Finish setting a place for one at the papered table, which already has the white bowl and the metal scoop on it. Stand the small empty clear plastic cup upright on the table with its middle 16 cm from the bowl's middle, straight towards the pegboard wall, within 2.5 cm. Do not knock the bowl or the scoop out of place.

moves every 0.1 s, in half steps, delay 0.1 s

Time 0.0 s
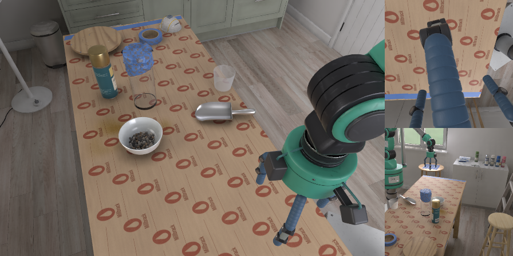C550 R547631308500600500541500591128e658495317

hold
R500500511
R500502528501498501500
R499506551503494503500
R499508568506492503500
R498510586507492504500
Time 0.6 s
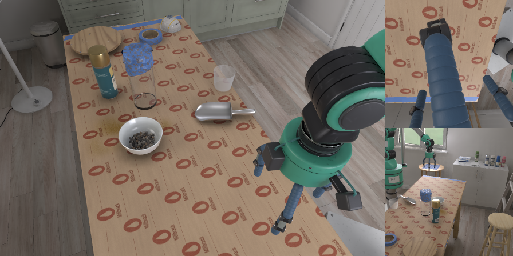C550 R547632315499600501538499592128e659494318

R495510600508492506500
R497510609508490506500
R495510612510490507500
R495512612510490507500
R496512613511490506500
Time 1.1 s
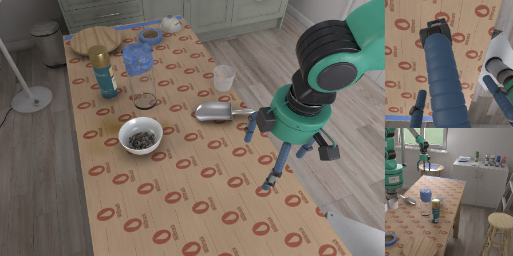C550 R546635341494600507531496595128e659495325

R496512613511490506500
R496512613511490506500
R496510613510488507500
R495512612510488507500
R495512612511490506500
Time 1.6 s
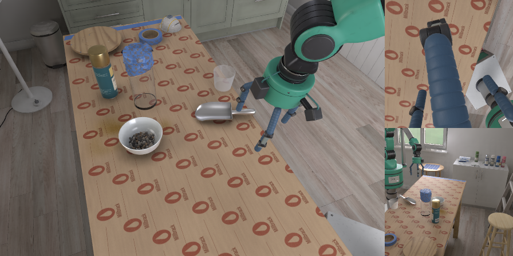C550 R545638370488598512521490597128e658496333

R495510612511490506500
R495510612511490506500
R496512613510490507500
R495512612510490507500
R495510614510490507500
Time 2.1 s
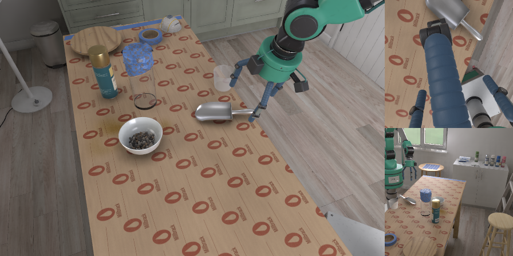C550 R544642399481597518513484598128e656499342

R496510613511490506500
R495510612511490506500
R495510612510490507500
R495512612510490507500
R493514613511490509500
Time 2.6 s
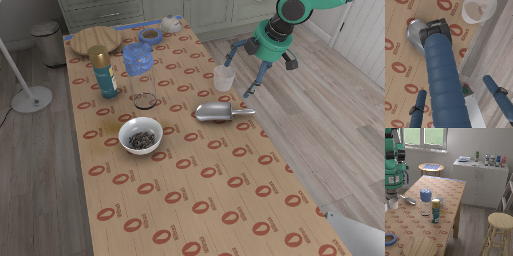C550 R543644428475594522504478597128e652503354

R492518612510490507500
R490522607510490507500
R486530600510492507500
R486538580508494506500
R484540561507496504500
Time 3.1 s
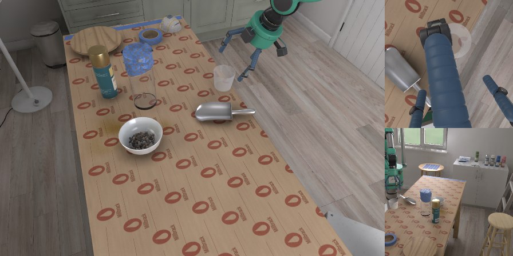C550 R540651454468591526497471596128e647510368

R483540539
R484534521
R490522510
hold
hold
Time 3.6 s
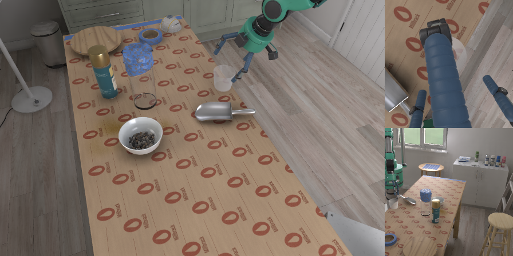C550 R537659462466590528496469595128e642518375

hold
R500502500
R496514504
R490528510
R484546515
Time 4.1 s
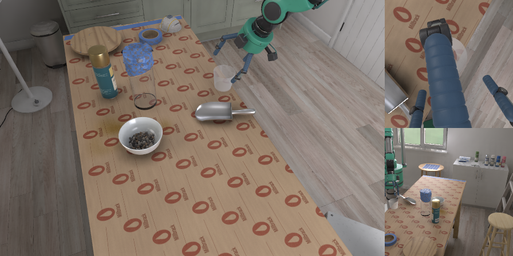C550 R537661462466590528496469595128e642518375

R480552517
R481552515
R483548514
R487534510
R491524508
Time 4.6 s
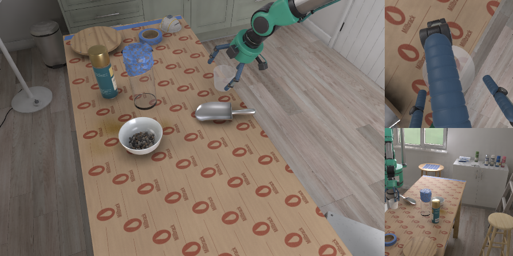C550 R532673466466590528496469595128e635527381

R496510504
R499502501
hold
hold
R500500500500500500460
R500500500500500500460
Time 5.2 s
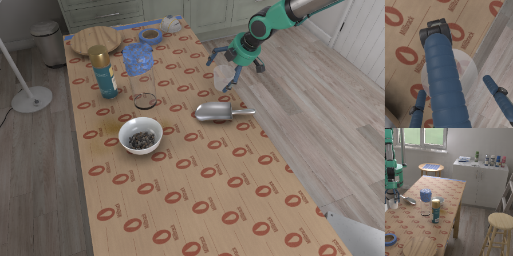C550 R531676467466590528496469595128e633529382

R500498500500500500460
R500498500500500500460
R500498500500500500466
hold
hold
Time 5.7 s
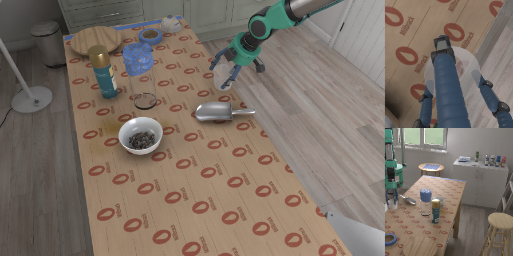C550 R531675467466590528496469595086e633529382

hold
R503500500
R504484499
R504464496501498499500
R499436490501496499500
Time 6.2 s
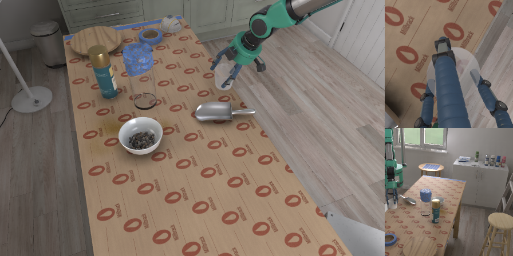C550 R532674467466590528496469595081e634529382

R493424482500492500490
R476420464499488499500
R457422447499484499500
R436438431500484500500
R424456423500484500500
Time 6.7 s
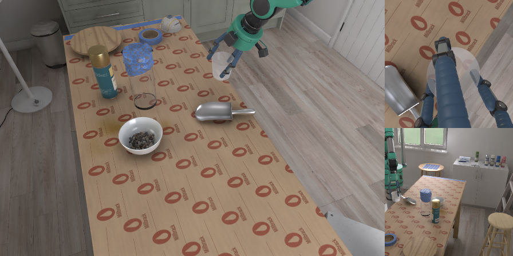C550 R525655458464590525487469594081e638520375

R419472420499484501500
R416484420499482501500
R416488420499482501500
R413490420499482501500
R412492421499484501500
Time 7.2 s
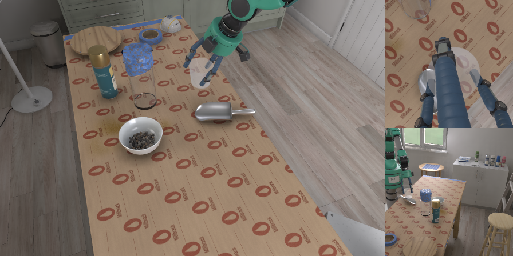C550 R505649437461590519474469591081e631520367

R413494423499484501500
R410494423499482501500
R409494424499482501500
R409494427500482503500
R410496428500484503500
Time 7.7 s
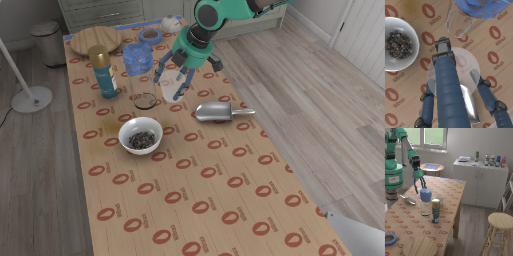C550 R482647418459590513460470587081e619526361

R406496430499484501500
R405496431499482501500
R405498434501482501500
R405500434500482503500
R403498435500484503500
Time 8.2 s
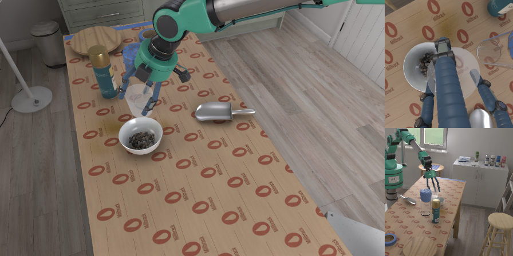C550 R457647400458590507448469579081e605537356

R405502437499484501500
R405506437500484503500
R407514440500484503500
R411526444500484503500
R420538447500484503500
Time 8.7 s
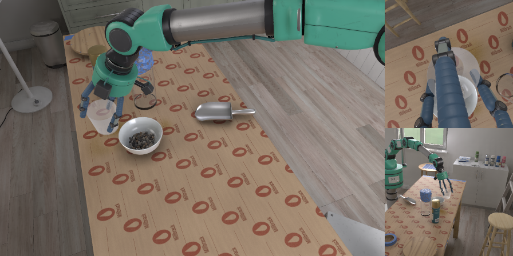C550 R433649384457591501437470571081e588558352

R442552464499488504500
R465556478499492504500
R485550493
R494538497
R500522500
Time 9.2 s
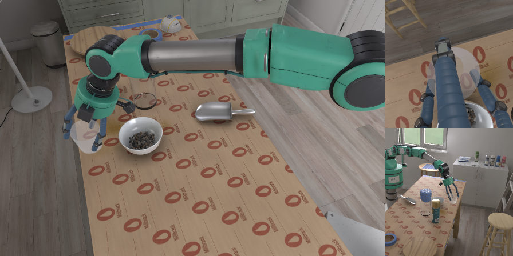C550 R422661376456590497432469566081e578580350

hold
hold
hold
hold
hold
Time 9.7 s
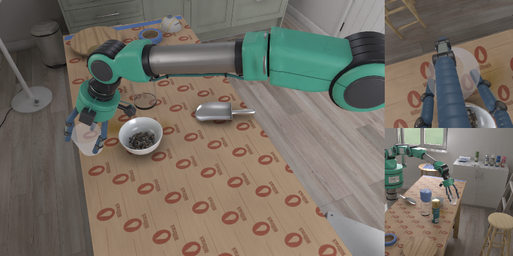C550 R422663377456590497432469566081e578580350

hold
R501498501
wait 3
R501510499
R501522499
R501538496
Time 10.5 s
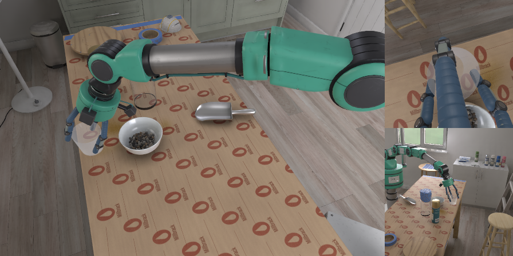C550 R423663377456590497432469566081e578580351

R503546494
R503542494
R503534497
R501520499
R501512499
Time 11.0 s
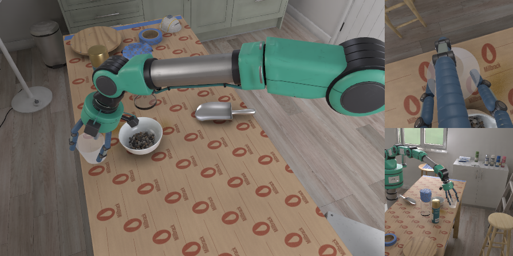C550 R423674376456590497432469566081e578583350

R500504500
R500504500
hold
hold
R500500500
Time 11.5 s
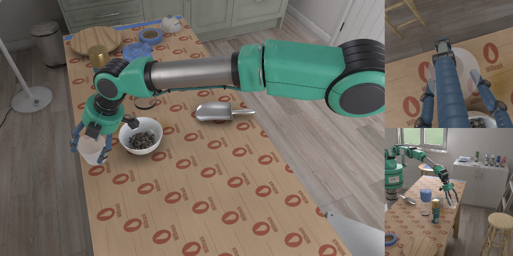C550 R423675375456590497432469566081e578584350

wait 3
R500500500500500500540
R500500500500500500540
R500500500500500500540
R500500500500500500540
R500498500500500500531
hold
R504492501
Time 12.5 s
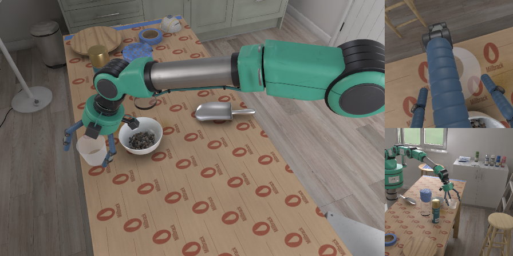C550 R423675375456590497432469566121e578584350

R513478502
R524454502
R535430502
R542414503
R545404503
